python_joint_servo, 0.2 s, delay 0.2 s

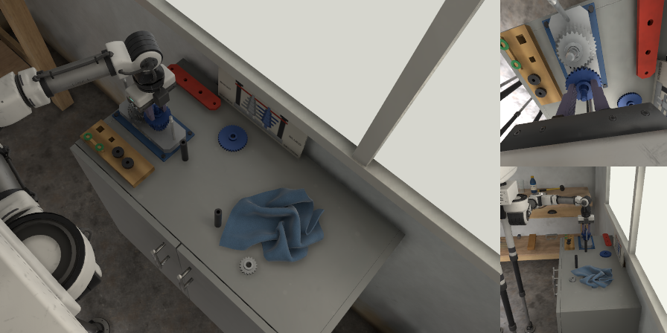R joints -87 86 88 110 -87 -93 69, 638 248 108, 0 -1 -100, 100 -3 0, 27. Torso joints 659. Base. Camera 292 -294 1081, 37 25 -90, 67 -73 7
arm.servo_j([-1.522, 1.499, 1.542, 1.924, -1.519, -1.619, 1.196])
arm.gripper.move(0.027)
torso.move(0.659)
base.move(0.000, 0.000, 0.000)

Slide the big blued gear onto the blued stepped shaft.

arm.servo_j([-1.522, 1.490, 1.551, 1.924, -1.507, -1.613, 1.197])
arm.gripper.move(0.000)
